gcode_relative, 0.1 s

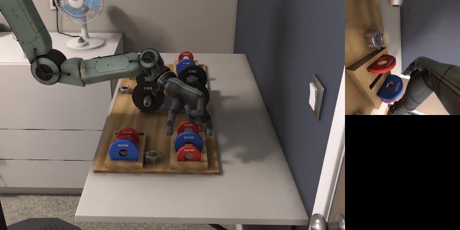R 463 -504 100, -44 -69 -58, 84 -54 0, 68, tips 19 -3 149, 20 115 150, 8 52 90, -14 48 80. Base. Camera -144 -1385 738, 46 75 -48, 85 -52 1

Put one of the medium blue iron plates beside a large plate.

G91 G1 X-1.0 Y-1.1 Z-10.6 A0.0 B0.0 C0.0 S67.8
